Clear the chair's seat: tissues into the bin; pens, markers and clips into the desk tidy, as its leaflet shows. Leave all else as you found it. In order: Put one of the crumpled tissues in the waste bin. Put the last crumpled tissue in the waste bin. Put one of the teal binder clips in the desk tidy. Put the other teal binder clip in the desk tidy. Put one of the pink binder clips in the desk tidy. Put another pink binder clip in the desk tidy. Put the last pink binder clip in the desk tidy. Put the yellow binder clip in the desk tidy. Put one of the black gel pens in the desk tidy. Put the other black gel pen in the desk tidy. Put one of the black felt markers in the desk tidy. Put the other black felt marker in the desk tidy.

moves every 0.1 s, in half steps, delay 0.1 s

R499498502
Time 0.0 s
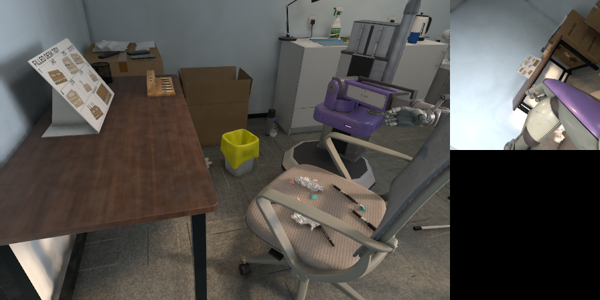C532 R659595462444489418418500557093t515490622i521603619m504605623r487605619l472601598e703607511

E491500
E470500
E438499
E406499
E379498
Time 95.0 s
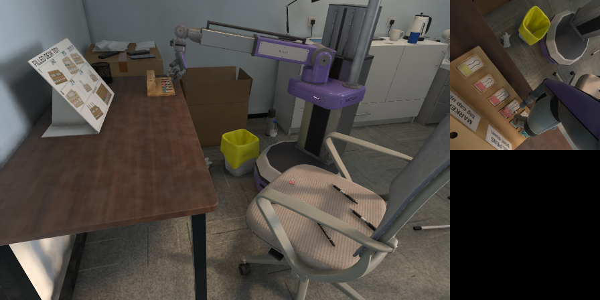C532 R432606600439562451564575515001t521534623i521564623m506536587r491531578l481533570e469556617

R578530437498486499500
R578540425499486497500
R578544425499486497500
R582544427499486497500
R584542431498484499500
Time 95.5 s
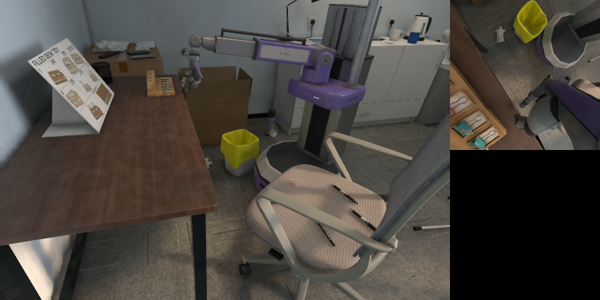C532 R453615582446563444563574523001t521534623i521564623m506536587r491531578l481533570e488564605

R588542433498484499500
R589540439499486497500
R593540441499484497500
R593538443498484496500
R595538444498484496500
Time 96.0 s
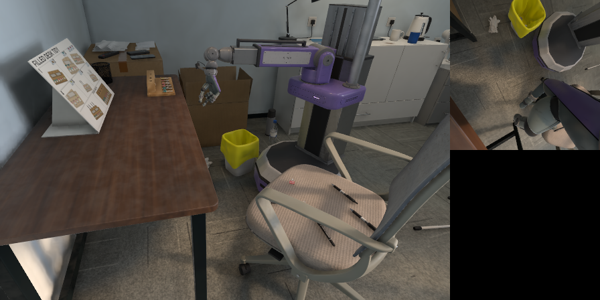C532 R478627564455563436560574531001t521534623i521564623m506536587r491531578l481533570e508574591

R595538444499482497500
R591540444499482497500
R585546441500482496500
R581550436500480496500
R579552432500478496500
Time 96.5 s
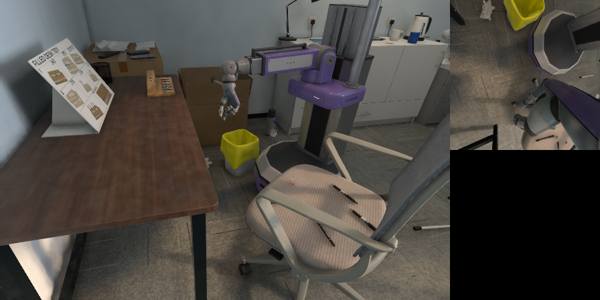C532 R503639547467563430556573540001t521534623i521564623m506536587r491531578l481533570e528583580

R576554433499478495500
R577556436500478493500
R579556440501478494500
R583554442500478496500
R585552445500478496500
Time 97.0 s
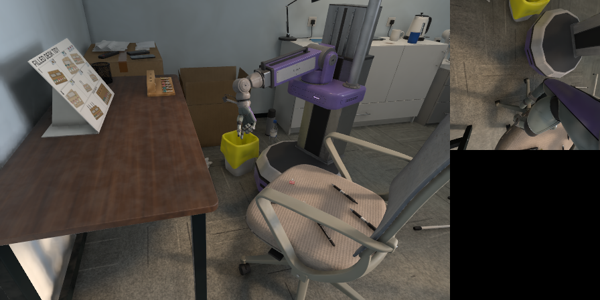C532 R525655529485565425549571551001t521534623i521564623m506536587r491531578l481533570e542595566

R589548447500476496500
R591544447499476497500
R593540448499476497500
R596534447498474499500
R598532451497474501500
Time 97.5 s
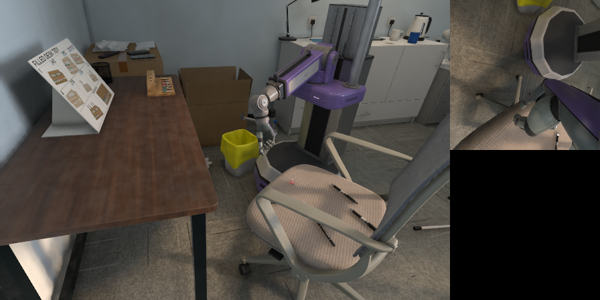C532 R551667514502565424539570561001t521534623i521564623m506536587r491531578l481533570e558606553

R599530453497474501500
R598528460496474500500
R591526467496476500500
R566524474498482499500
R540522479498490499500
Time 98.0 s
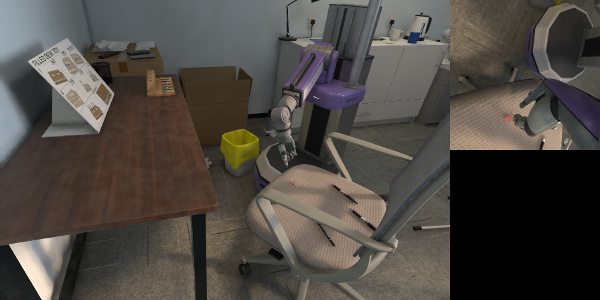C532 R577676503519563425523572566001t521534623i521564623m506536587r491531578l481533570e576613543

R519514488498496499500
hold
hold
hold
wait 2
R496500502
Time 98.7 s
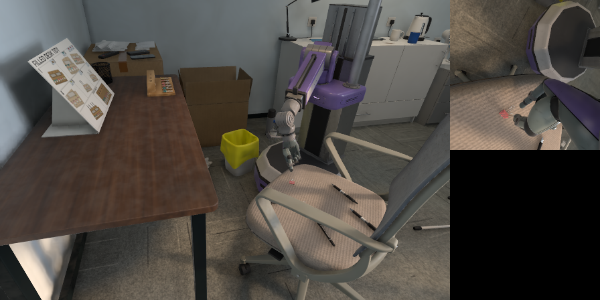C532 R581678500521563425521572566001t521534623i521564623m506536587r491531578l481533570e580616540

hold
hold
hold
R502504492500498500500
R504510481500496500500
R506514478
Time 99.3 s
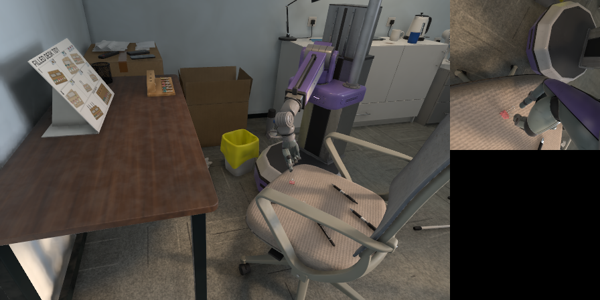C532 R581679500522563425521572566001t521534623i521564623m506536587r491531578l481533570e580616539

R507516481500498500500
R506516482
R505512484
R503506490
hold
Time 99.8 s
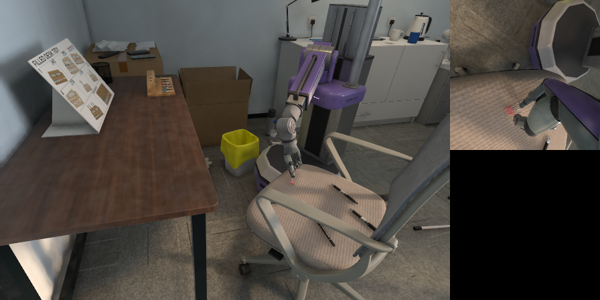C532 R583683494523563426520572567001t521534623i521564623m506536587r491531578l481533570e580620533

hold
Rt501509498i500495499
Rt501511498i501493499
Ri500493499
Ri500493498
Rt500502499i500496499
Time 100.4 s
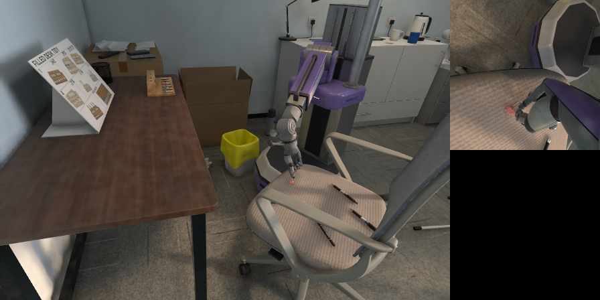C532 R583684494523563426520572567000t521543621i522558622m506536587r491531578l481533570e580621533

Rt500503498i500495499
Rt500503497i499494498
Rt501504497
Rt502506496
Rt502508497
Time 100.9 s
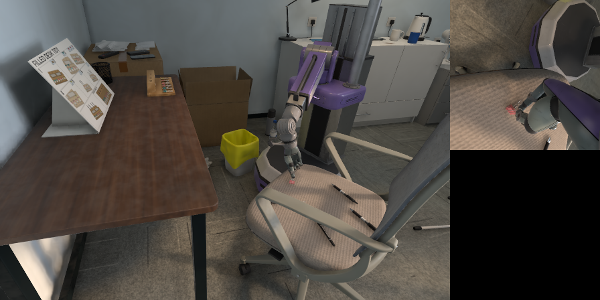C532 R583684494523563426520572567000t521543620i521555621m506536587r491531578l481533570e580621533

Rt502509497
hold
R499496502
R499476502
R497452501
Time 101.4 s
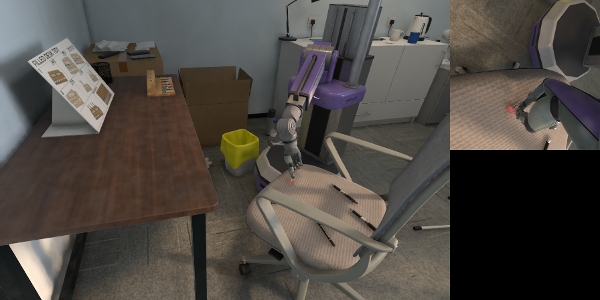C532 R583683494523563426520572567000t522545620i521557621m506536587r491531578l481533570e580620533

R483428502498502499500
R466412503497506501500
R438414508495512501500
R414424512495516501500
R399432515495518501500
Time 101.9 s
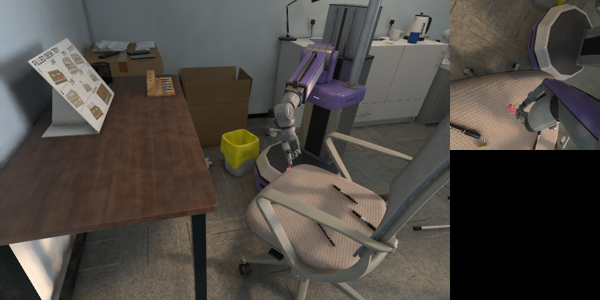C532 R575665495519562424522573565000t522545620i521557621m506536587r491531578l481533570e575605536

R393438516495520501500
R393442521495520504500
R392446523495520504500
R391446524496520502500
R393446528496518502500
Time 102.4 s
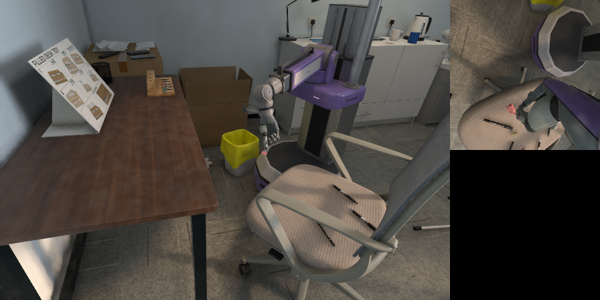C532 R546648499504559419532576557000t522545620i521557621m506536587r491531578l481533570e556593542

R394446535497518505500
R396446539497518505500
R399444543498518503500
R402444549498520503500
R406444554497518505500
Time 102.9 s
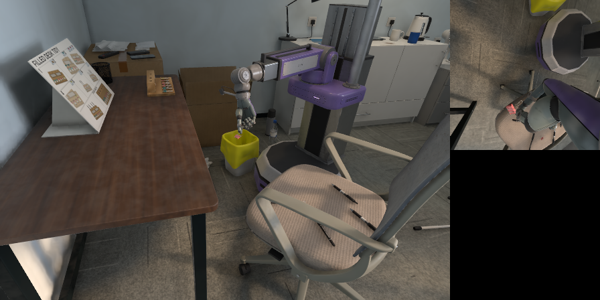C532 R517633509490557419539578550000t522545620i521557621m506536587r491531578l481533570e535581550

R408442558497518505500
R411440561498518503500
R417442567498518503500
R420440569498516503500
R423438573498516503500
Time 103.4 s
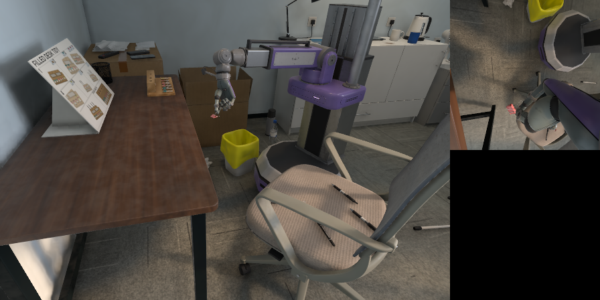C532 R492617525475555420544580541000t522545620i521557621m506536587r491531578l481533570e518569563

R428440576500518504500
R432438581500518504500
R435438585500516504500
R438438587500516504500
R444436588500516504500
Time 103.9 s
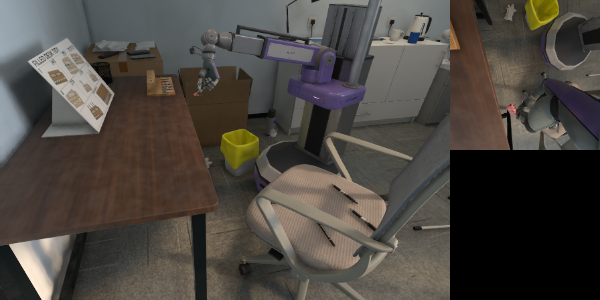C532 R472601547462554425547581534000t522545620i521557621m506536587r491531578l481533570e505555580

R448438590500516504500
R446442593501516503500
R441450593500516500500
R432468592501516498500
R424484590501516494500
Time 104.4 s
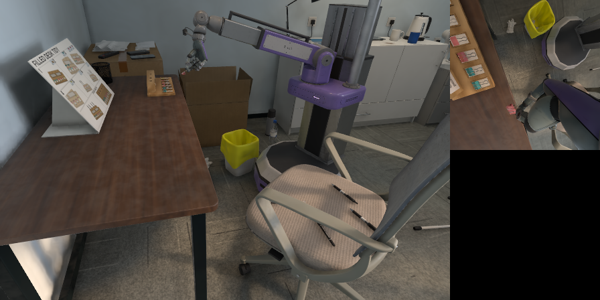C532 R456585572450553431551582526000t522545620i521557621m506536587r491531578l481533570e494541600

R418504584501514491500
R412522579502514489500
R413532577503512488500
R417540579503512488500
R425550572502510489500
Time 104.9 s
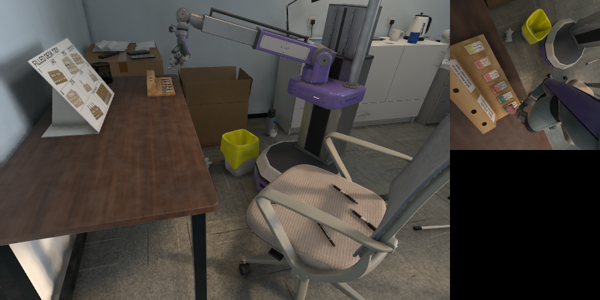C532 R433588595447558438561577520000t522545620i521557621m506536587r491531578l481533570e469542617

R442558559501508491500
R468560535500506496500
R491554511
R502530501
R503508499
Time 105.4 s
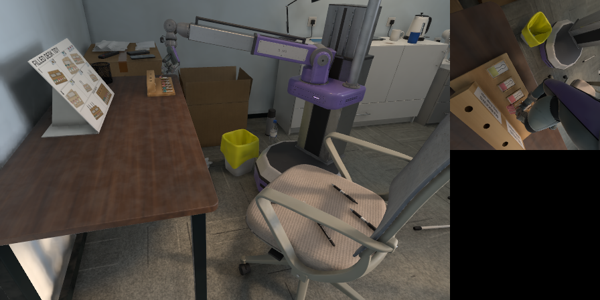C532 R420603608448562441567572517000t522545620i521557621m506536587r491531578l481533570e454554628

R503500499500500500500
hold
R502496501
hold
hold
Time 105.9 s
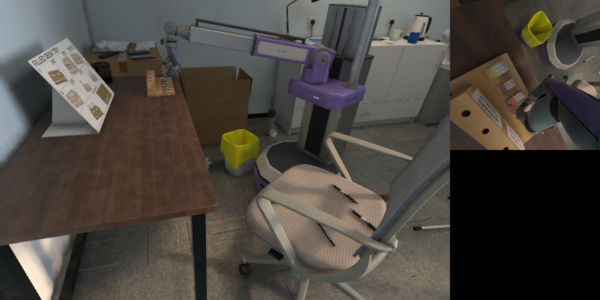C532 R420604608448562441567572517000t522545620i521557621m506536587r491531578l481533570e455555628

R504496500
hold
hold
hold
R501498505 B501500501
R503498518500502500500 B503501504
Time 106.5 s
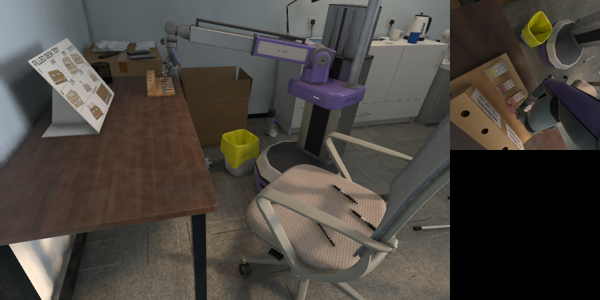C532 R421604608448562441567572517000t522545620i521557621m506536587r491531578l481533570e455555628

R506498534500504500500 B505502507
R509498547500504500500 B507502511
R511498560500506500500 B509503515
R512498573500508500500 B511504517
R514498580500508500500 B512505519
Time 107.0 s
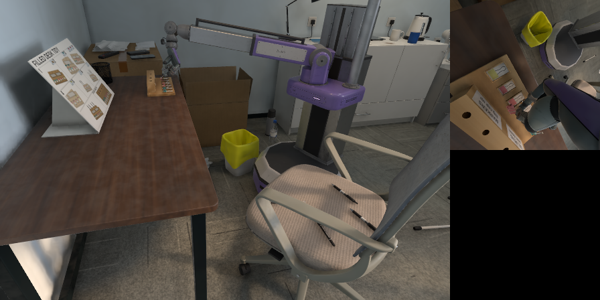C532 R421604609448562441567572516000t522545620i521557621m506536587r491531578l481533570e455555628

R514498585502508501500 B513505520
R515498585502510501500 B513505521
R515498583501510498500 B513504520
R514498577501508498500 B512504519
R512498568500506500500 B511504517
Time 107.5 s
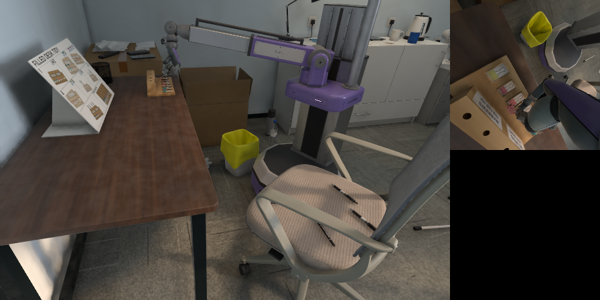C532 R420604609448562442568572516000t522545620i521557621m506536587r491531578l481533570e455555628

R510498556500506500500 B509503514
R506498541 B506502510
R504498527502502501500 B504502507
R504496511
R503496503500502500500
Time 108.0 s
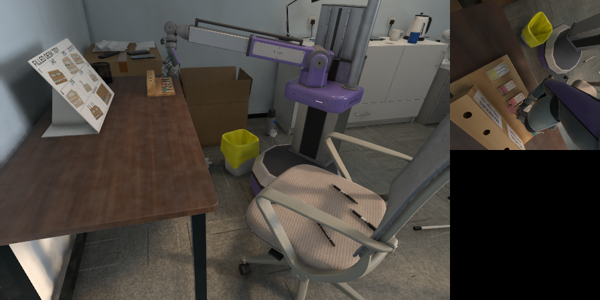C532 R420604608448562442567572517000t522545620i521557621m506536587r491531578l481533570e454555627

R502498501
hold
hold
hold
R507504501496496499500
R512508502491492498500
